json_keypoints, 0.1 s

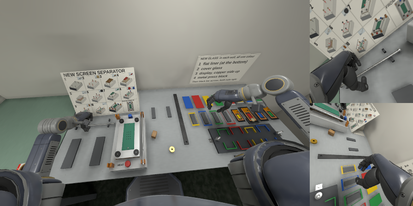R 392 -357 172, 0 0 -100, 64 77 0, 28, tips 15 25 124, 24 68 125, 6 68 125, -10 41 66, -22 39 59. L 448 364 29, 1 0 -100, -100 2 -1, 24, tips 16 -16 108, 17 -66 107, 6 -43 74, -10 -40 66, -21 -39 60. Base. Head -6 52. Camera 107 -8 623, 62 -6 -78, -10 -99 0
{"right": {"points": [391.6, -356.9, 292.2, 376.3, -374.9, 172.1, 407.0, -338.4, 172.2], "thumb": [15.0, 25.4, 124.4], "index": [23.5, 68.2, 125.3], "middle": [6.3, 67.9, 125.0], "ring": [-9.7, 40.5, 66.0], "little": [-21.6, 39.0, 59.2]}, "left": {"points": [447.6, 363.9, 149.0, 426.4, 364.3, 28.9, 470.2, 363.3, 29.1], "thumb": [16.1, -15.9, 108.5], "index": [17.3, -66.4, 107.5], "middle": [6.1, -43.3, 74.4], "ring": [-9.7, -40.2, 65.6], "little": [-21.3, -39.1, 59.8]}, "base": [0.0, 0.0, 0.000], "head": [-0.101, 0.900]}

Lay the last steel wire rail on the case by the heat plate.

{"right": {"points": [391.5, -357.0, 292.2, 376.2, -375.1, 172.1, 407.0, -338.4, 172.2], "thumb": [15.2, 25.3, 124.4], "index": [23.5, 68.0, 125.3], "middle": [6.3, 68.2, 124.8], "ring": [-9.7, 40.6, 66.1], "little": [-21.4, 39.5, 58.7]}, "left": {"points": [447.4, 363.6, 149.1, 431.3, 363.9, 29.0, 465.1, 363.2, 29.2], "thumb": [17.2, -26.5, 106.4], "index": [17.8, -63.8, 107.5], "middle": [6.1, -43.7, 74.4], "ring": [-9.7, -40.2, 65.7], "little": [-21.1, -39.1, 59.9]}}
